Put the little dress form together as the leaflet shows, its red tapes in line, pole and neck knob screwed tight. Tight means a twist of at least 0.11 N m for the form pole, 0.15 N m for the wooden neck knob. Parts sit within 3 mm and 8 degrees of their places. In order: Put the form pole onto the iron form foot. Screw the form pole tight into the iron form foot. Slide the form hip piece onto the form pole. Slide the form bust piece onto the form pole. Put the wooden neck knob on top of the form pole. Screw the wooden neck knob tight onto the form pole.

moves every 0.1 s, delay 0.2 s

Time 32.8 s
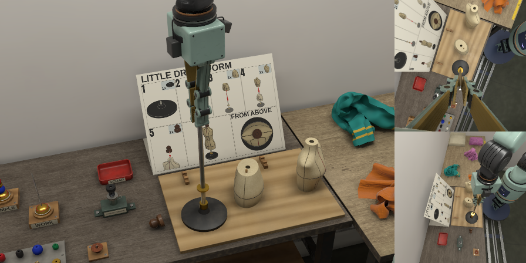C536 R488669499500600500529500404011e563509447

R500500500500540500500
R500500500500540501500
R500500500500540501500
R500500500500541500500
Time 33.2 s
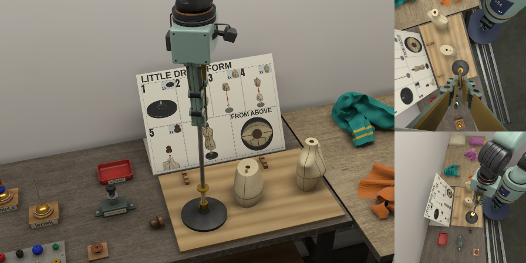C536 R488669499500600500468500405011e563509447

R500500500500541500500
R500500500500540500500
R500500500500540500500
R500500501500540500500
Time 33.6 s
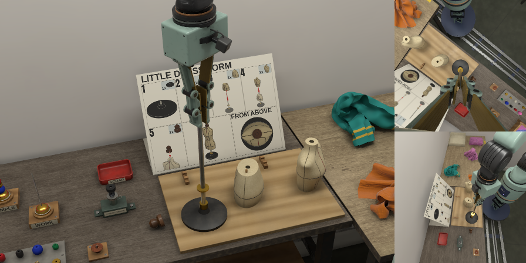C536 R488669498500600501419500442011e563509447

R500500500500540500500
R500500500500540500500
R500500500500540500500
R500500501500540500500
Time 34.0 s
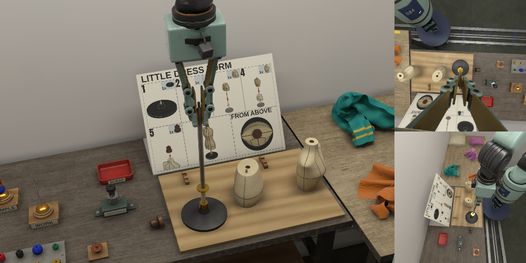C536 R488669498500600500400500499011e562509447

R500500500500540500500
R500500500500541500500
R501500500500540500500
R500500500500540500500
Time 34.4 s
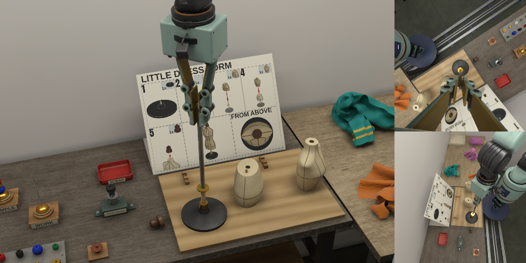C536 R488669499501600500418500558011e562509447

R500500500500541500500
R500500500500540500500
R500500500500540500500
R500500500500540500500
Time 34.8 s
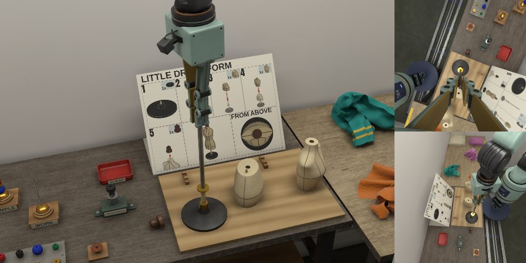C536 R488669499501600500467500594011e562509448

R501500500500540500500
R501500500500540500500
R500500500500533500500
R500500500500517500500
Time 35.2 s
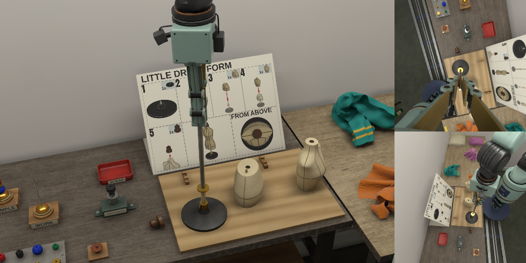C536 R488669499500600499527500596011e562509448

hold
hold
R500500500500482500510
R500500500500465500500
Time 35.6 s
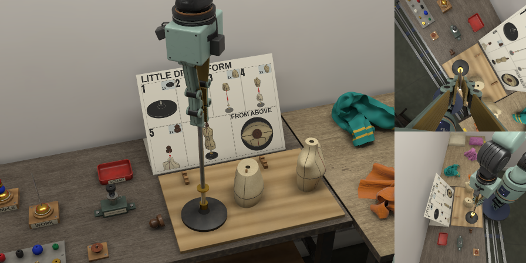C536 R488669499500600499542500591011e562509448

R500500500500459500500
R500500500500460500500
R500500500500460500500
R500500500500459500500
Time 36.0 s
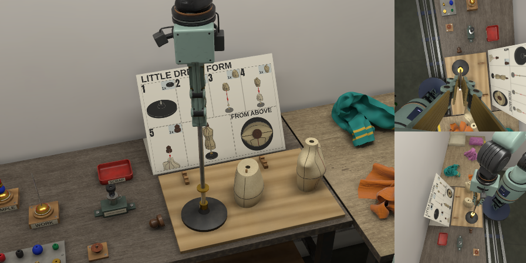C536 R488669499500600500486500599011e562509448

R500500500500459500500
R500500500500460500500
R500500500500460500500
R500500500500460500500
